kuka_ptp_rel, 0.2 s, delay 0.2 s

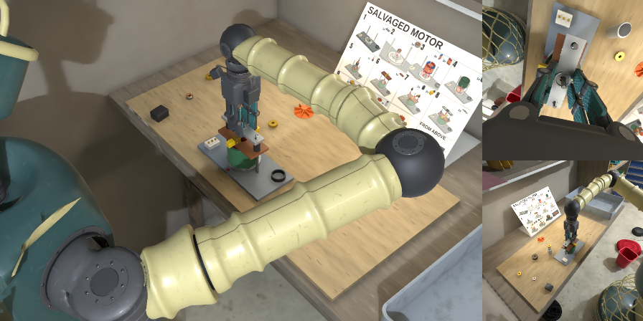R joints 107 40 83 114 -77 -87 2, 648 -76 155, 0 1 -100, 95 -32 0, 30. Torso joints 592. Base. Camera -227 -681 1068, 58 41 -70, 55 -83 -3

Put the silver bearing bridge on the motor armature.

PTP_REL {A1 -0.06, A2 -0.12, A3 -0.06, A4 -0.11, A5 -0.06, A6 0.06, A7 0.00}
GRIP(19.7)
